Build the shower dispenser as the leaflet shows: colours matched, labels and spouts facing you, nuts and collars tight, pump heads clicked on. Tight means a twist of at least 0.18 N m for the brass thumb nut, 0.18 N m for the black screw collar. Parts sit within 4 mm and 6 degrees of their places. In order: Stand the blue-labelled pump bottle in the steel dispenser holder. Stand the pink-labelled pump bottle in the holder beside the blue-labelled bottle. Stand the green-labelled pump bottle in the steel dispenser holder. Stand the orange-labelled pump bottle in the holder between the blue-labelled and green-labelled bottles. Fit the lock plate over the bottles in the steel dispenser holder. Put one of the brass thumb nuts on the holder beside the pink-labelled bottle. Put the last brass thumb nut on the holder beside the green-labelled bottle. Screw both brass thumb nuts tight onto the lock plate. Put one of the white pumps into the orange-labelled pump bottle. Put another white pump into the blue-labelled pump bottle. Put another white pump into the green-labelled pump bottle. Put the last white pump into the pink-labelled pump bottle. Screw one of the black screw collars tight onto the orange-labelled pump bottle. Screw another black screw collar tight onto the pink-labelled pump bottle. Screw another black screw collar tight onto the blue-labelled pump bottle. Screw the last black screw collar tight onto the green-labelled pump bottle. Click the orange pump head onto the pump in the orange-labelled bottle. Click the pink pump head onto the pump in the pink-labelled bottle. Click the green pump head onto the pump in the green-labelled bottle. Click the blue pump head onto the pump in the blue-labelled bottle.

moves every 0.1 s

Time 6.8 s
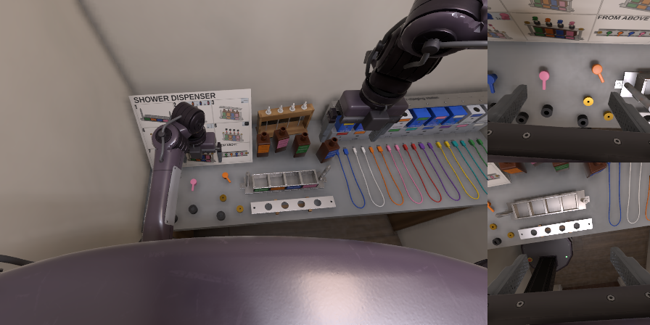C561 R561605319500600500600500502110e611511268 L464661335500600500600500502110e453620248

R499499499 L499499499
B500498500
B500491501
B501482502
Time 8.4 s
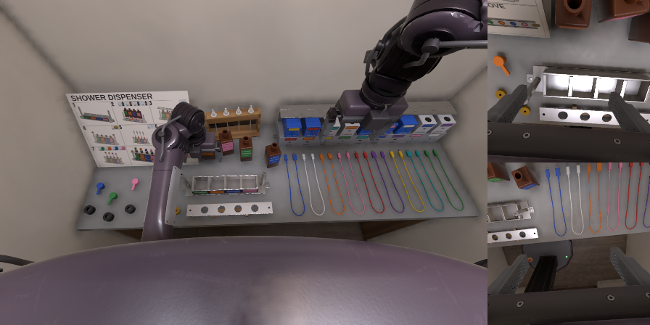C561 R561605319500600500600500502110e607511268 L464661335499600500600501502110e450620248

B501463504
B501470503
B501478502
B501486502
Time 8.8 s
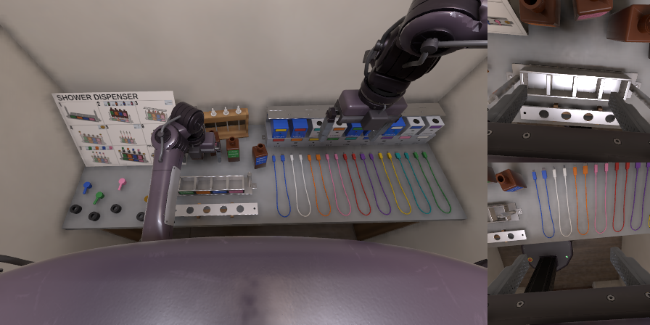C561 R561605319500600500600500502110e608511268 L463661335499600500600501502110e451620248

B500494501
hold
hold
R499499498
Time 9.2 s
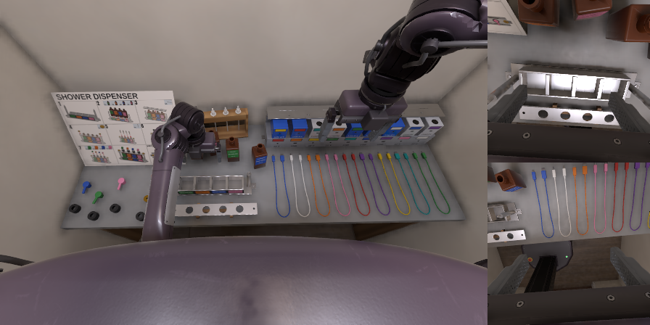C561 R561605319500600500600500502110e611511268 L464661335500600500600500502110e454620248

hold
hold
hold
hold
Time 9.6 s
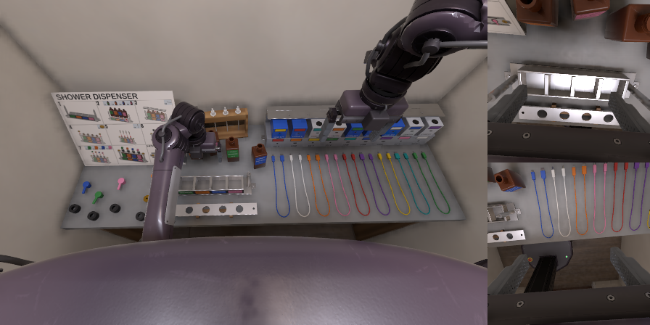C561 R561605319500600500600500502110e610511268 L464661335500600500600500502110e453620248

hold
hold
L500499499
L504498503502501500500
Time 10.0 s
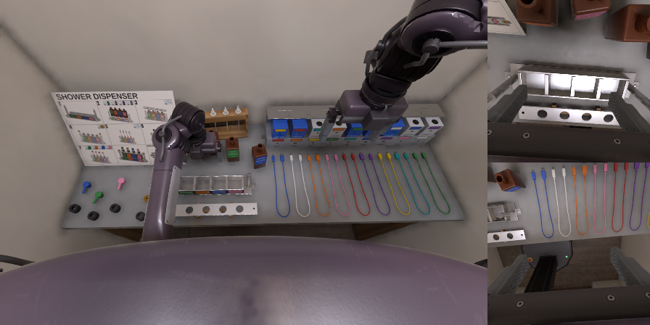C561 R561605319500600500600500502110e611511268 L465661336500600500600500501110e453620248

L513494511504503499500
L523490519507505498500
L533485525511507497500
L543481529513510496500
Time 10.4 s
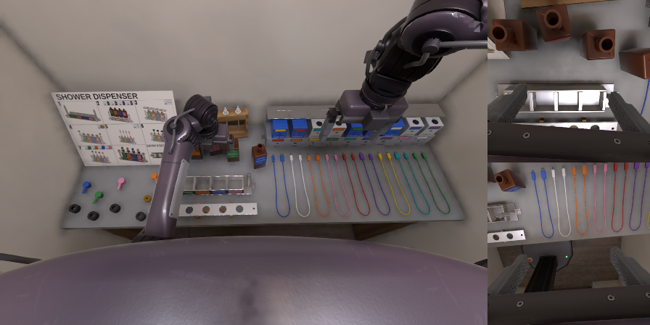C561 R561605319500600500600500502110e611511268 L477656345503599513600498492110e453619253

L554475532515512494500
L564470532517514493500e505488528
L573466528518517492500e504485532
L580464520517520491500e504482533
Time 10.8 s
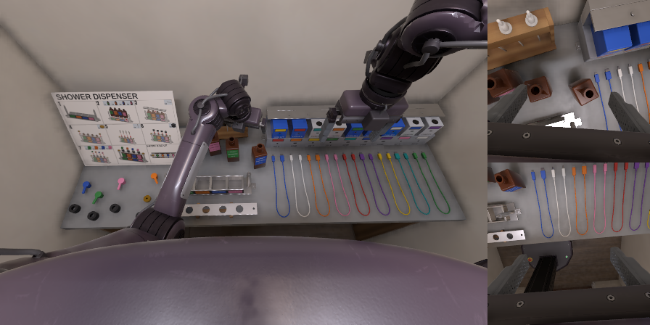C561 R561605319500600500600500502110e610511268 L507643359519592535594493467110e455614264

L584464510516522491500e504480533
L584467499514523491500e504477534
L580473488511525492500e504474534
L571482477508526494500e504471533
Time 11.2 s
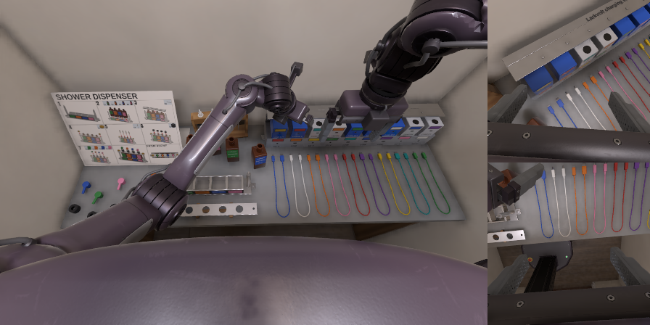C561 R561605318500600500600500502110e610511268 L543630357543581540575492435110e456605278

L558492469504526497500e504468532
L542503466500524501500e504465530
L524512467497522504500e504462528
L506518472494519507500e504461525
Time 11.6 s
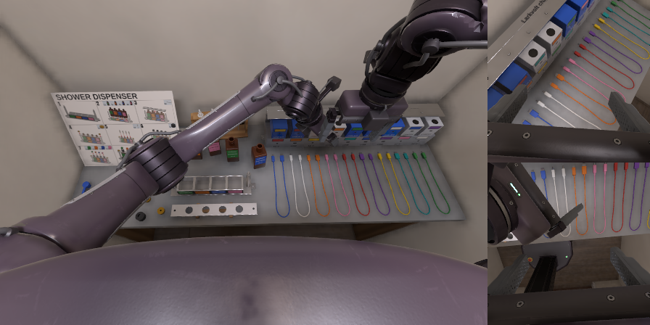C561 R561605318500600500600500502110e610511268 L559633344551583523549494413110e457590291

L488521479493516511500e505460522
L474519487493513514500e506459519
L464513495493510515500e506459516
L459506502494508515500e507459513
